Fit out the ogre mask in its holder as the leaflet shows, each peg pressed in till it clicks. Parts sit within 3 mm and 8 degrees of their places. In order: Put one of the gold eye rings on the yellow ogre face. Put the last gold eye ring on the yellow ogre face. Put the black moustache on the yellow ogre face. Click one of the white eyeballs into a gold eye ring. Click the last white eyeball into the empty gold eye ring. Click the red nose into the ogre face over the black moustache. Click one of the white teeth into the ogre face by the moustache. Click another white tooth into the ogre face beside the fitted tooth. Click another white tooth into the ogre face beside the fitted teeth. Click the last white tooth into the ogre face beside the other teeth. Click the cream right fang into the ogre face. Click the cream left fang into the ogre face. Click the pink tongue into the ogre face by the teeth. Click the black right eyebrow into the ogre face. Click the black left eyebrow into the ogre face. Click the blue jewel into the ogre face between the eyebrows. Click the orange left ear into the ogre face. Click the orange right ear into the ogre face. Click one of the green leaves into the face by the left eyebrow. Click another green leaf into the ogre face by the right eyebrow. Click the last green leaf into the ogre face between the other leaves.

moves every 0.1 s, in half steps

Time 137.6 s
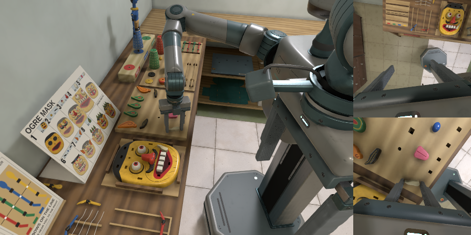C542 R499695443500600500597500523053e500596521 L540582299500600500489500599128e620534277

hold
hold
R502500501500500500490
R502500501500500500490
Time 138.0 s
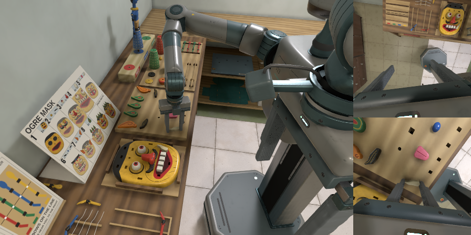C542 R499695442500600500597500523051e500596521 L540582300500600500489500599128e620534277

R502500501500500500490
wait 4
R502488501
R502476501
R499454494
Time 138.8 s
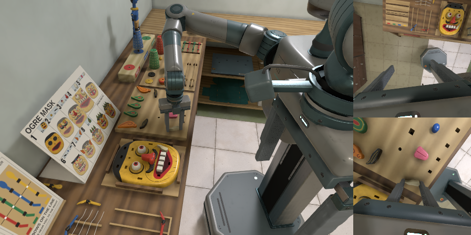C542 R498693442500600500597500523051e501595521 L540582299500600500489500599128e620534277

R496440482
R490428457e489452461
R483426431e480450434
R475436405e471460410
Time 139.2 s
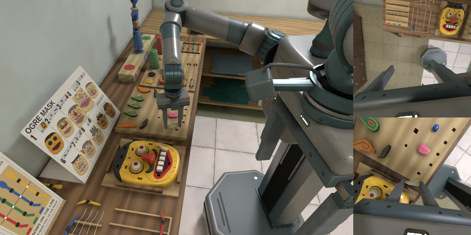C542 R497683436500600500597500523051e499588516 L540582300500600500489500599128e620534277

R470448388e468474394
R469464380e468484384
R469474377e472492382
R467486376e476502380
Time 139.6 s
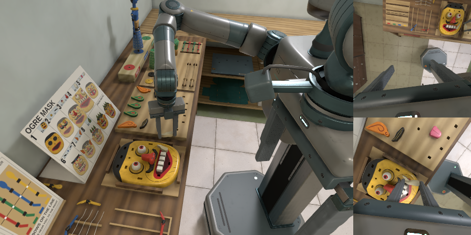C542 R491675413501600501597499523051e494584497 L540582299500600500489500599128e620534277

R467494376e481512381
R467504376e486516378
R469512377
R469524383498500503500
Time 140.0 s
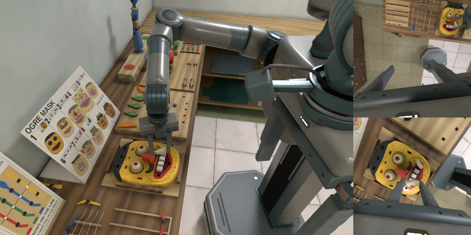C542 R485676391501600501597499523051e492586475 L540582299500600500489500599128e620534277

R472536395
R479548423
R487554452
R494546478
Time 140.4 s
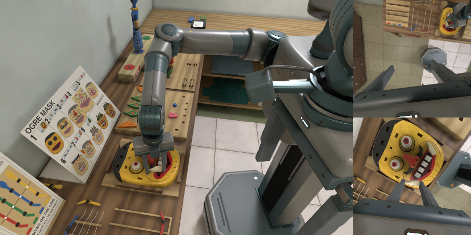C542 R482684378500600501597500523051e492593460 L540582299500600500489500599128e620534277

R498534493
hold
R502508501
hold
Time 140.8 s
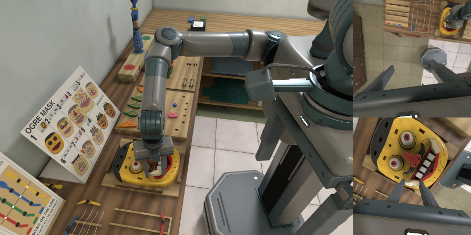C542 R481688377500600500597500523051e492596458 L540582300500600500489500599128e620534277

hold
hold
R500500503
R500504503500498500500
R500508503
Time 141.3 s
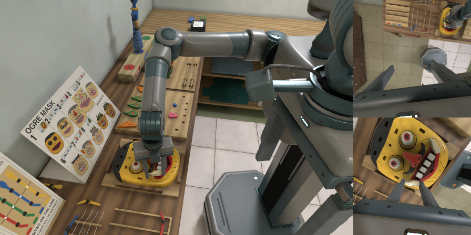C542 R481689377500600500597500524051e492596458 L540582299500600500489500599128e620534277

R503510502
R503508502
hold
hold
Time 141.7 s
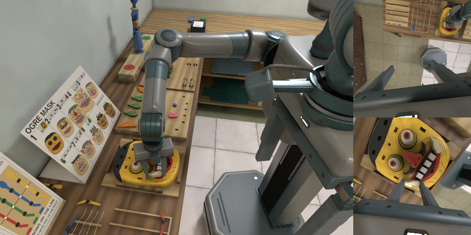C542 R482690377500600500597500524051e492597458 L540582299500600500489500599128e620534277

hold
R500502503
R500506503
R500508503
R502506501500500500510
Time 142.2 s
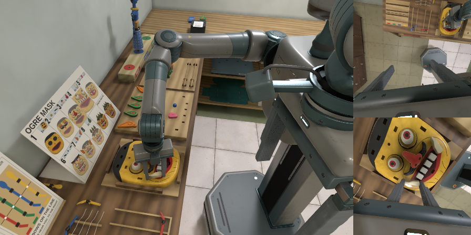C542 R481691377500600500597500524052e492598458 L540582299500600500489500599128e620534277

R502502501500500500506
hold
hold
R503496502
R502486504
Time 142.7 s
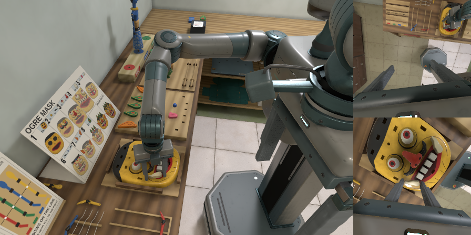C542 R482692377500600500597500524057e492598458 L540582299500600500489500599128e620534277

R502478504
R500476503
R503482502
R515490507
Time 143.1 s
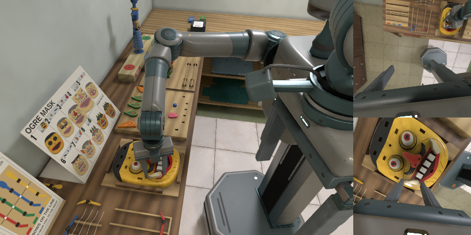C542 R482688378500600500597500524057e492596459 L540582299500600500489500599128e620534277

R523496513
R523498513
hold
hold
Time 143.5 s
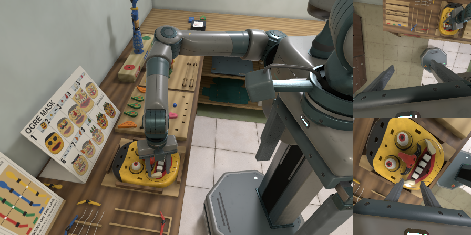C542 R485688379500600500597500524057e491596460 L540582300500600500489500599128e620534277

R502498501500500500460
R502498501500500500460
R502498501500500500460
R502498504500500500479
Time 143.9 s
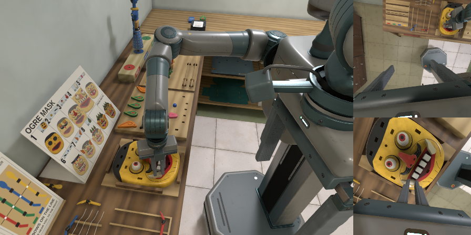C542 R485688379500600500597500524004e491596460 L540582299500600500489500599128e620534277

hold
hold
R502500501
R502504501
R502510501
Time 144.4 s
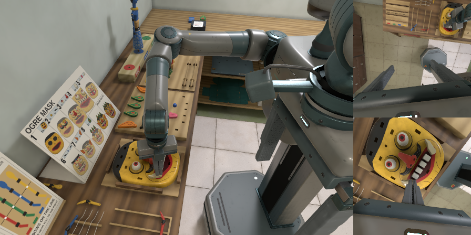C542 R485688379500600500597500524002e491596460 L540582299500600500489500599128e620534277

R504524505
R505534506
R505538506
hold
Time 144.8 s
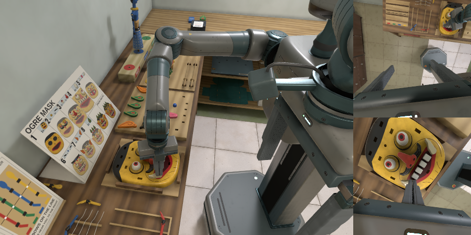C542 R485689379499600499597501524002e491597460 L541582300500600500489500599128e620534277

hold
hold
hold
R504504511501488498500
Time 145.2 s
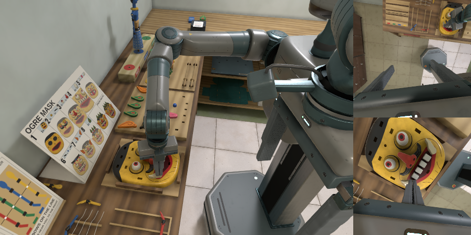C542 R485689379499600499597501524002e491597460 L541582300500600500489500599128e620534277

R504472518501476498500
R507454541501468498500
R509438563500464500508e499456560
R516446591500464500500e501456584
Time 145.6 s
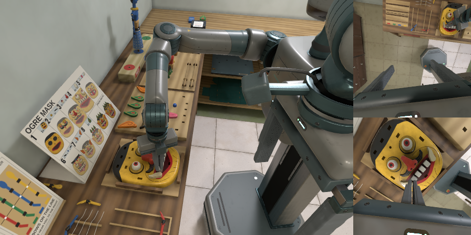C542 R485684384500600500592500539011e491593467 L540582299500600500489500599128e620534277

R518462610500464500511
R517478625500464500500
R516490629500464500510
R515496631501464498500
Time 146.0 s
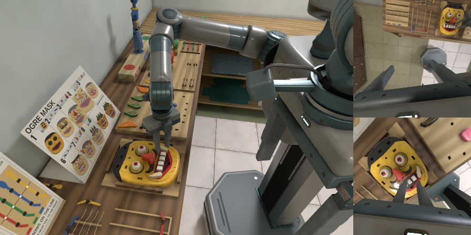C542 R487679404499600499581501558032e492588487 L540582299500600500489500599128e620534277

R518498630501466498510
R518498630501466498500e531494620
R520500632501464498506
R518500630501464498500
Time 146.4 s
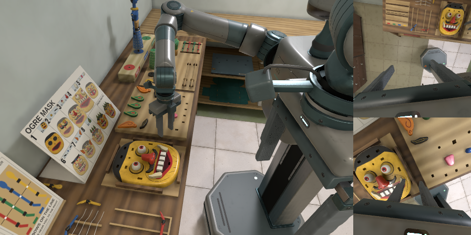C542 R489679424499600499569501572048e497587509 L540582299500600500489500599128e620534277

R518502630501464498500
R518510630503466500500
R516518629503464500500e560514615
R517528622502464501500e562520603
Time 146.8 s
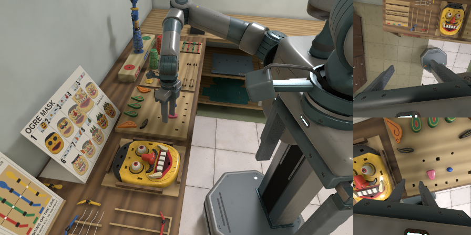C542 R492680449500600500550500587048e506589530 L540582300500600500489500599128e620534277

R514536609500464500500e560522592
R514546587501466498500
R509546563501466498500
R506540538502464501500
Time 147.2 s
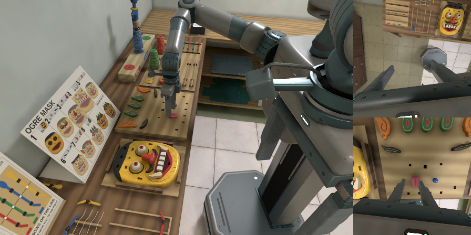C542 R494688465500600499530501595048e515594544 L540582300500600500489500599128e620534277

R502530520502466501500
R504518508502476501500
hold
hold
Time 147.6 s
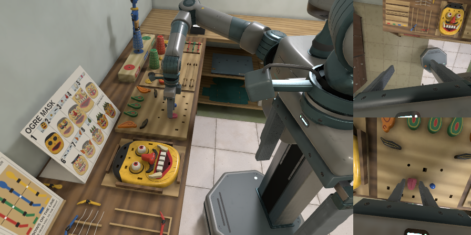C542 R494692468500600500514500599048e516596545 L540582300500600500489500599128e620534277

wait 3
R500498500
hold
R501498498
hold
hold
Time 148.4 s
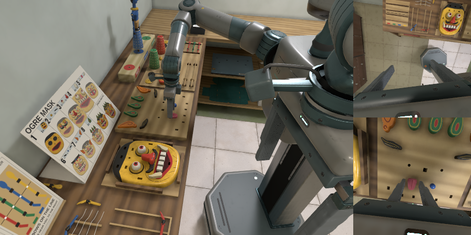C542 R494692467500600500514500599048e516596545 L540582300500600500489500599128e620534277

hold
R502508501
R502518501500502500493
R500522503
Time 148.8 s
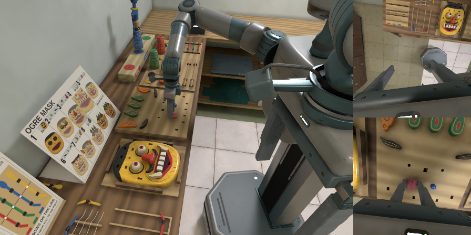C542 R494693468500600500515500599041e515597545 L540582300500600500489500599128e620534277

R502518501
R502510501
hold
hold
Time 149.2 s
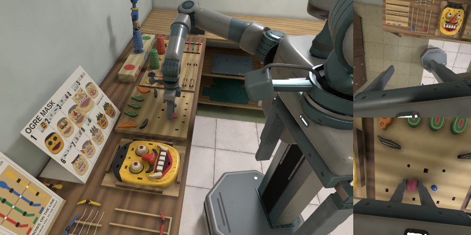C542 R494695468500600500515500599041e515598544 L540582300500600500489500599128e620534277

R502498501500500500495
hold
R502500501
hold
R502500501500500500490
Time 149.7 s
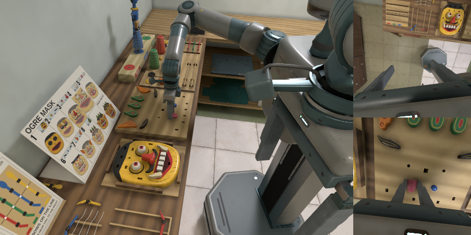C542 R494696468500600500515500599036e515598544 L540582300500600500489500599128e620534277

R502500501500500500490
R502500501500500500490
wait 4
R503488500
R501474498
R501454488e498472496
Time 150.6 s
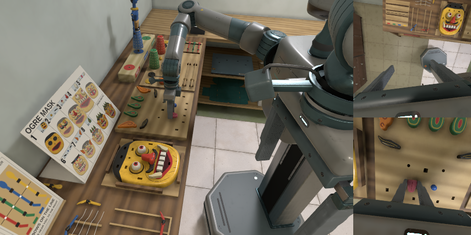C542 R494695468500600500515500599034e515598545 L540582300500600500489500599128e620534277

R502442471e488464480
R501438440e469460458
R500442412e449464425
R500456386e437470405
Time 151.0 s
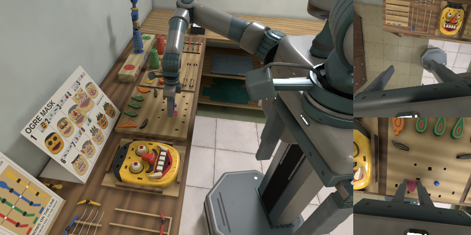C542 R494684459500600500515500599034e511591538 L540582300500600500489500599128e620534277

R500468373e433474387
R502482367e435486379
R500490366e440494375
R501498364e446504374
